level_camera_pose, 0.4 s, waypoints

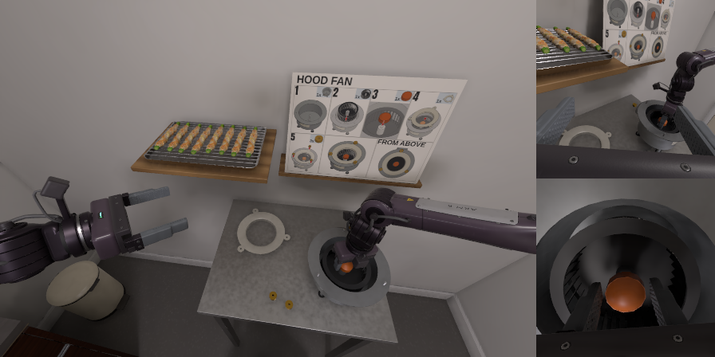R 249 662 286, 0 100 0, 98 0 18, 51. L -193 329 257, 80 22 56, 60 -14 -79, 110. Base. Head 0 44. Camera 776, 0 70 72, 100 0 0
R562665322500600500598500518051 L452582314580522556560486421110 B500500500 E500500

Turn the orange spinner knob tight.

R562665322500600500546500589051
